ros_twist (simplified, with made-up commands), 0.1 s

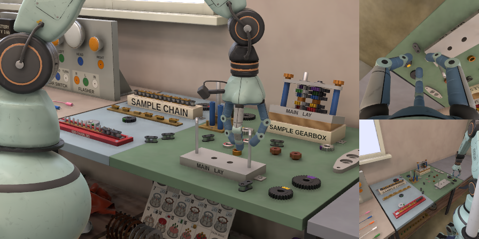R 297 -309 114, 0 0 -100, 94 35 0, 33, tips 0 -25 147, 21 12 147, -21 12 147. Base. Camera -628 -909 480, 73 62 -28, 64 -77 -1

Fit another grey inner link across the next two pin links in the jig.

twist: {linear: {x: -0.003, y: -0.033, z: -0.200}, angular: {x: 0.00, y: 0.00, z: 0.00}}
gripper: {position: 0.033}
thumb: {thumb_x: 0.000, thumb_y: 0.000, thumb_z: 0.000}
index: {index_x: 0.000, index_y: 0.000, index_z: 0.000}
middle: {middle_x: 0.000, middle_y: 0.000, middle_z: 0.000}
cmd_vel: {linear: {x: 0.000, y: 0.000}, angular: {z: 0.00}}
